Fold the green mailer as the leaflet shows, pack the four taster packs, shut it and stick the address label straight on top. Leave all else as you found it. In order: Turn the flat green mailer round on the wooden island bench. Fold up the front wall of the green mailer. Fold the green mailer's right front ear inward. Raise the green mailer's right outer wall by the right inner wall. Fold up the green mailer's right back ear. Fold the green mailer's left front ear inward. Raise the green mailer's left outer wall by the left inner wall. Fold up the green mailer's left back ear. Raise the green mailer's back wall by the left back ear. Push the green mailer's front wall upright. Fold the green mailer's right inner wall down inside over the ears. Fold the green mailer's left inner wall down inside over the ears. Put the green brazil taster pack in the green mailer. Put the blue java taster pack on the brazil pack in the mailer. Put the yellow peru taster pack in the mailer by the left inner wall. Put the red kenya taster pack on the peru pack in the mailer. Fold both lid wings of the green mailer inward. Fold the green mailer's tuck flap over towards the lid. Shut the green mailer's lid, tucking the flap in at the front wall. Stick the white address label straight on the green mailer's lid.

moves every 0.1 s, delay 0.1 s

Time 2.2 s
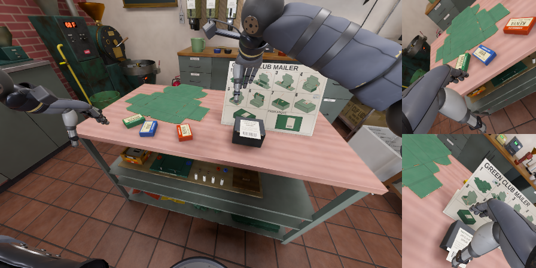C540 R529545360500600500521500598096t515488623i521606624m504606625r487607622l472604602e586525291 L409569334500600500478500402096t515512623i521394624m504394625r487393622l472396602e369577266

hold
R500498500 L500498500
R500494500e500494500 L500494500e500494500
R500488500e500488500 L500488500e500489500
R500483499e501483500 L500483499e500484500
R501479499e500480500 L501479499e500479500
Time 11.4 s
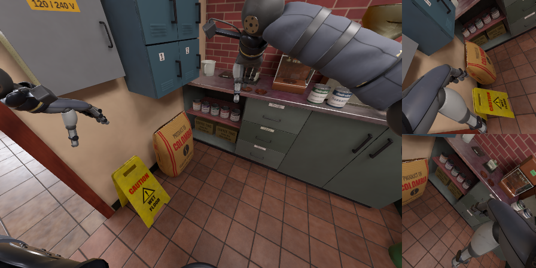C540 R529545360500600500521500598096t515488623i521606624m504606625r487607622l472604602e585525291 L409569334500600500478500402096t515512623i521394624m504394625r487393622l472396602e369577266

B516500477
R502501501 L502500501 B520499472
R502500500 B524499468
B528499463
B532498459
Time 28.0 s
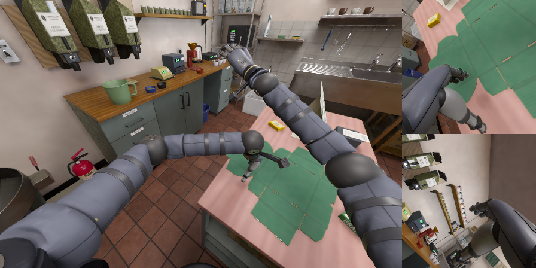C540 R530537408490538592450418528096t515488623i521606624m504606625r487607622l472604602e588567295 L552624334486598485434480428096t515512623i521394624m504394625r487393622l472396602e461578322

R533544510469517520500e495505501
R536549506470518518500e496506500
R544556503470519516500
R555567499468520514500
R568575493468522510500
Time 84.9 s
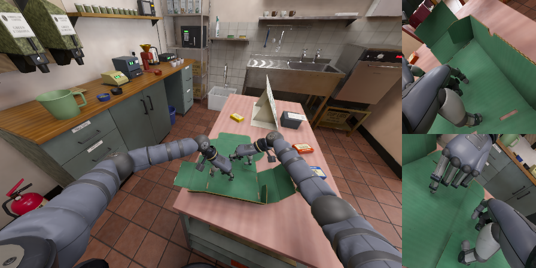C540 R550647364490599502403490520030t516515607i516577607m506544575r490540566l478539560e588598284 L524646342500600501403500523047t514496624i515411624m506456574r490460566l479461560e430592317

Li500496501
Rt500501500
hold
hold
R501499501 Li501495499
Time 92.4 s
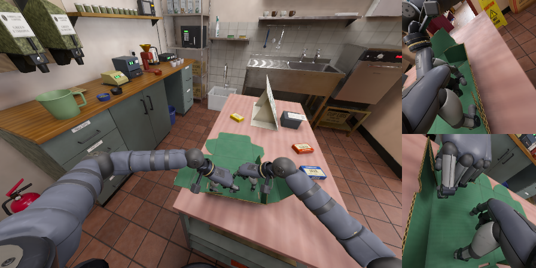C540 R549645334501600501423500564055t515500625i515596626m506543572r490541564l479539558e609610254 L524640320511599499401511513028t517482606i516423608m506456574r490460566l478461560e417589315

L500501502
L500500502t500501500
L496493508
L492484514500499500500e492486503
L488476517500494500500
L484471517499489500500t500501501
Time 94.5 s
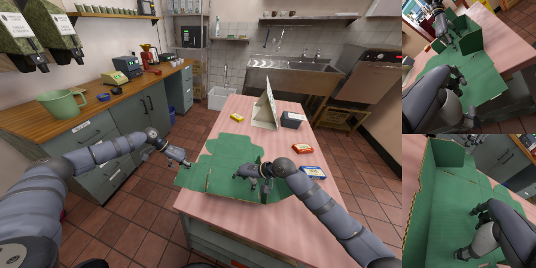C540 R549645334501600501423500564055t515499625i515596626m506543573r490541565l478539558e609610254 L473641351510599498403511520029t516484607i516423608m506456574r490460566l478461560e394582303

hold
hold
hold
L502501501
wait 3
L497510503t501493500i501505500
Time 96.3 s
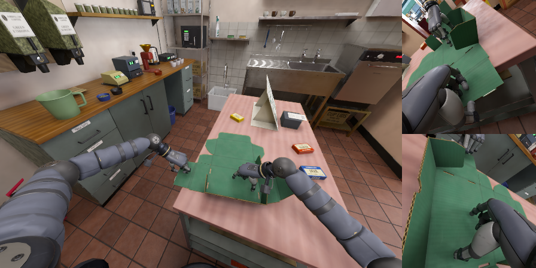C540 R549645334501600501423500564055t515499625i515595626m506543573r490541565l478539558e609610254 L474649351510599498403510520013t517475606i519439605m506456572r490460564l479461558e396586303

L508485500t500499500l500500502e499492503
L511483499e500491504
L514481498m500500501e501492505
L518480497t500497498
L521482497t500496498
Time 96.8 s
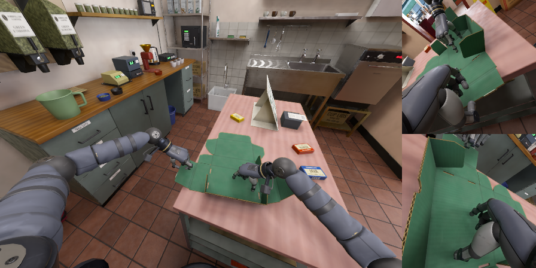C540 R549645334501600501423500564055t515499625i515595626m506543573r490541565l478539558e609610254 L477640350510599499402510520016t517476608i517433608m506457574r490460566l479461559e395582304

L524486496
L525490496
L525494496
L521496497t500497500
L506494500
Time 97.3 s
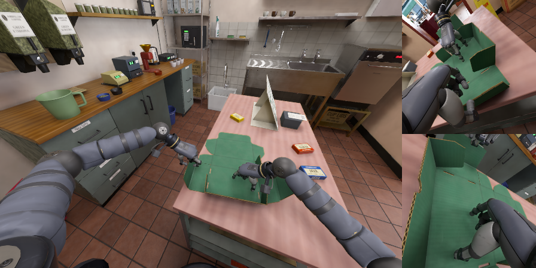C540 R549645334501600501423500564055t515499625i515596626m506543573r490541565l478539558e609610254 L488632348510599499403510520014t517473605i517433608m506457574r490460566l479461559e399580308

L487492505499500499500t500500501
L472498508499500495500t500502501
L468508508498500491500
L473515508497500487500e486508484
L481520507496500486500
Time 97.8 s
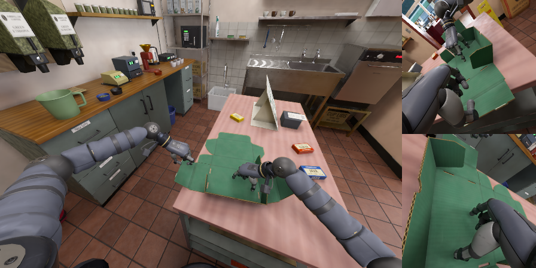C540 R549645334501600501423500564055t515500625i515596626m506543573r490541565l478539558e609610254 L478632349520598497404520520014t517473606i517433608m506457574r490460566l479461559e394581304

L490527504497500490500
L499531502499500495500
L511523500
L518512498
L514504499
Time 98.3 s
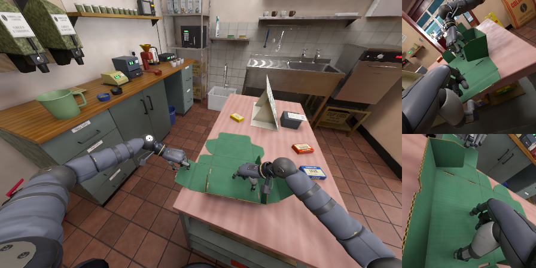C540 R549645334501600501423500564055t515499625i515596626m506543573r490541565l478539558e609610254 L477644350532594494408533519014t517474606i517433608m506457574r490460566l479461559e394588300

L506501500
hold
hold
L503502502t500496500i500504500
L505501502500500501500t500495500i500505500
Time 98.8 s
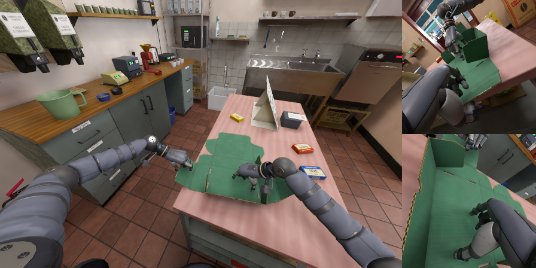C540 R549645334501600501423500564055t515499625i515596626m506543573r490541565l478539558e609610254 L480644349532595494407533519014t517474606i517433608m506457574r490460566l479461559e395589301

L505499501500500502500i501505500
L505496501500500503500t500502500i501505500
L505495500500500504500i501505500
L507493500501500505500i500505500
L509492500501500505500i500505500
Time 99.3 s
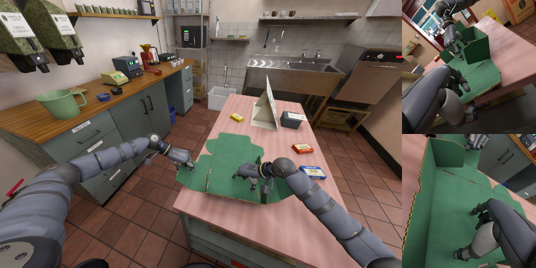C540 R549645334501600501423500564055t515499625i515596626m506543573r490541565l478539558e609610254 L482642349527596495406528519009t517473607i519441608m506457574r490460566l479461559e396588302

L511493499501500506500i500505500
L512494499501500506500i501505500e504489509
L513494499501500506500t500497499i500502498e505490509
L513496499501500506500t501489496i502507494m500500498r500500498l500500498
L513497499501500505500t502482492i503513490m500500497r500500497
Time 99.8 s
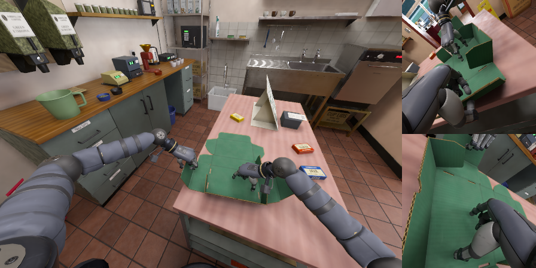C540 R549645334501600501423500564055t515499625i515596626m506543573r490541565l478539558e609610254 L487638348517599497403517520005t517472606i519447607m506457574r490460566l479461559e398583306

L512499499501500505500t503479489i504515488m500500497r500500497l501500497
L512499499500500504500i502510493m500500497r500500497l501499497
Lm500500497r500500497
Li503511491m500500497r500500497l500500498
L505502501t502482487m500500497r500500497l500500498
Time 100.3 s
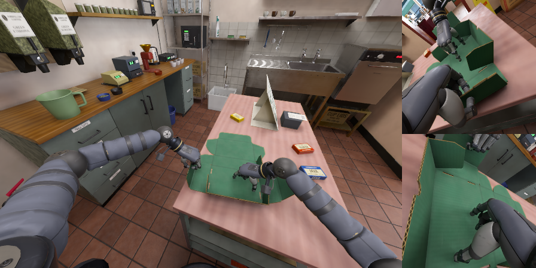C540 R549645334500600501423499564059t513496624i514596626m506543573r490541565l478539558e609610254 L490637347509600499403509521000t518467607i520453604m507456569r490457564l479460555e401581309

Lm500500497l500500498
Lm500500497r500500497l500499498
L505498502500499501500
L505490502501499506500
L507483502502499510500m500500497r500500497l500499498
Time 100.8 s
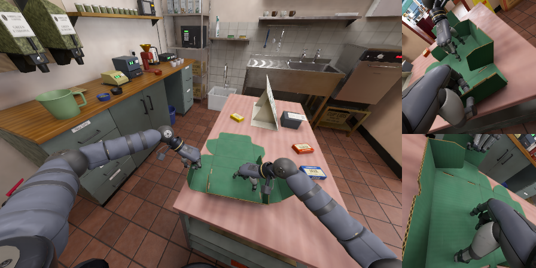C540 R549645334500600501423499564059t513496624i514596626m506543573r490541565l478539558e609610254 L490636347507600499402507521000t518467607i520453604m507456567r490456563l479459553e402581310

L511480501502499509500
L514481501502499507500
L516483500501500505500t501483487m500500497r500500498
L519485500500500505500
L521487499500499505500e518488512
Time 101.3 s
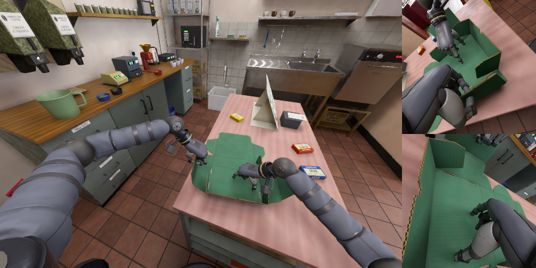C540 R549645335501600501423500564058t513496624i514596626m506543573r490541565l478539558e609610254 L495626346492600502402492521000t518466607i520452604m507455564r490456560l478459551e407574315

L523490499501499504500
L524492498501499504500
L524495498501499504500
L524499498501499504500
L523501498500499504500
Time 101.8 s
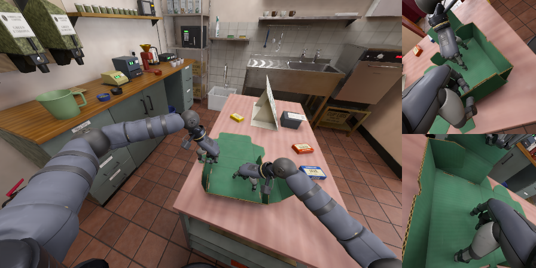C540 R549646335500600501423500564058t513496624i514596626m506543573r490541565l478539558e609610254 L507620344484599504404483520000t518466607i520452604m507454564r490455560l478459551e418570321

L522502498500499504500
L518503499500499503500
hold
L503502502500499500500
hold
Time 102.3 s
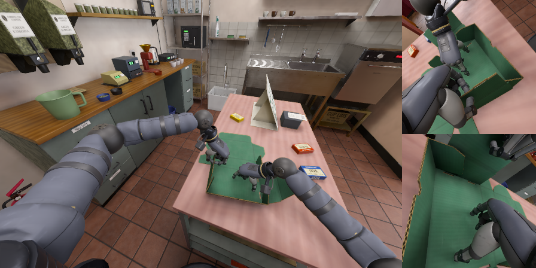C540 R549646335501600501423500564058t513496624i514597626m506543573r490541565l478539558e609610254 L514620343478597505405477520000t518466607i520452604m507454564r490455560l478459551e427568325

hold
L490502505499500496500t500490493i501507495m500500499r500500499
L479502507498500492500t500499500i500501500m500501500r500500499
L472503509498499490500t500502500i500499500m500500501r500500501
L470506509497499490500t500503500i500498501m500501500r500500501e466508486
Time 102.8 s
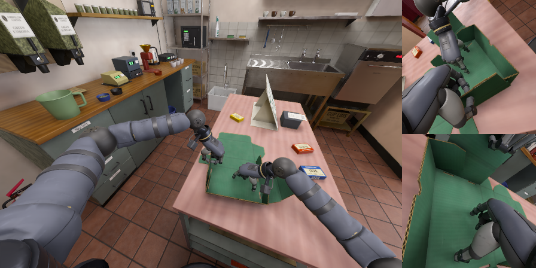C540 R549646335501600501423500564058t513496624i514597626m506543573r490541565l478539558e609610254 L509620344485599504403484520000t518467608i520452604m507454564r490455559l478459551e422570323

L471509510497500491500t500504499i499496500m500500499e468507485
L473509512498500492500t499506499i498489501m500501502r500501501l500501501
L481497521498499494500t498512500i497481502m500501505r500502503l500501503
L490486533498500495500t497516503i497477503m500500505r500501502l501502506
L502487544499500495500m500501507r500503504
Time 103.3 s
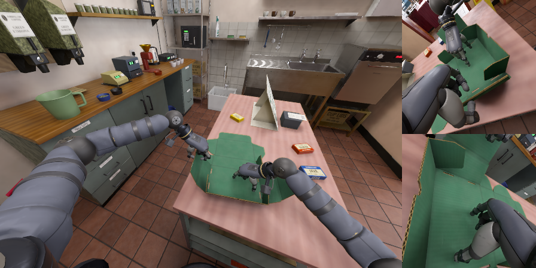C540 R549646335500600501423500564059t513496624i514596626m506543573r490541565l478539558e609610254 L496620351499600500402499520018t517478607i518435606m507456567r490456562l478460553e408573316

L509498550499500494500t499506502l500500503
L510513548498500494500t499499498m500501504l500500503
L509526541498500495500t500497497r500501501l500500502
L506537526500500497500t501497497i500499500r500501501e526513505
L503544512l500500501e515514500
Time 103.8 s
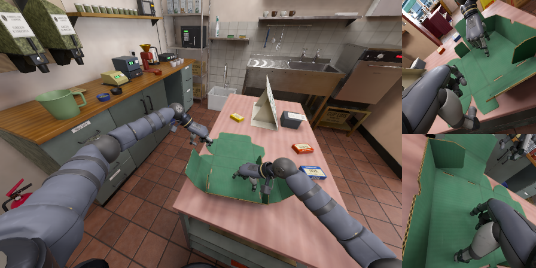C540 R549646334500600501423499564059t513496624i514596626m506543573r490541565l478539558e609610254 L500625373510599497403510520030t515485607i516423607m507457574r490459566l478461559e423577321

L500542504
L500536502500500500500
L501521502
L501508501
hold
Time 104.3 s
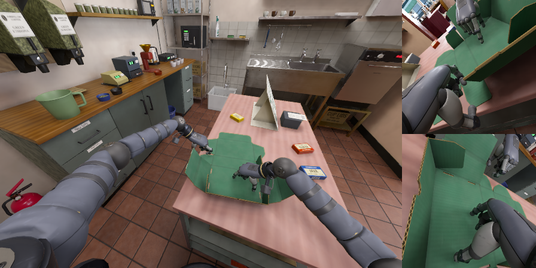C540 R549645334500600501423499564059t513496624i514596626m506543573r490541565l478539558e609610254 L500641375510599498403511520029t516483607i516423607m507457574r490460566l478461559e429584321

L500502501
L501503502
L502510502
L504518501
L504522500
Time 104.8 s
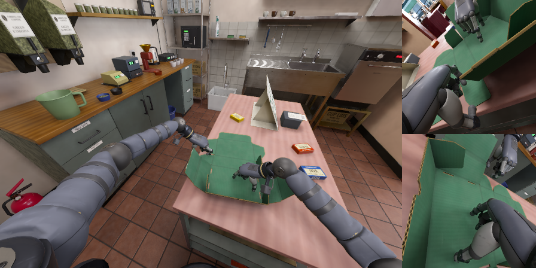C540 R549645334500600501423500564059t513496624i514597626m506543573r490541565l478539558e609610254 L501644375510599498403510520029t516483607i516423607m507457574r490460566l478461559e429584321

L503520501500499500500
L504513501
L506505501
L507501500
L507500500
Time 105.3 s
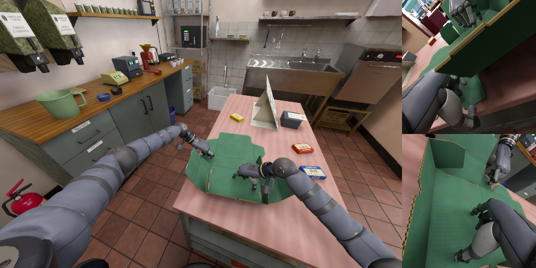C540 R549645334500600501423500564059t513496624i514596626m506543573r490541565l478539558e609610254 L503650374510599498402510519029t516483607i516423607m507457574r490460566l478461559e433588320

L505496501
L505491500
L505487500
L507486500
L510485499t500498499
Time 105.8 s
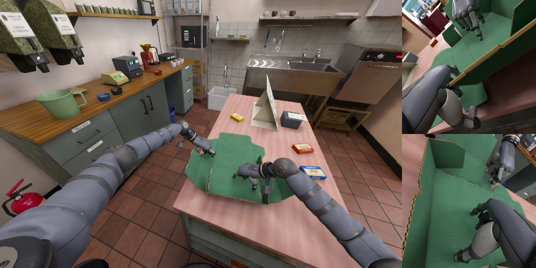C540 R549645334500600501423499564059t513496624i514596626m506543573r490541565l478539558e609610254 L504645374510599499402510519030t516485607i516423607m507457574r490460566l478461559e433587320

L513483498t499498499e501490504
L517482497t499497499e503489505
L521483496
L524486496t499496499
L525491496
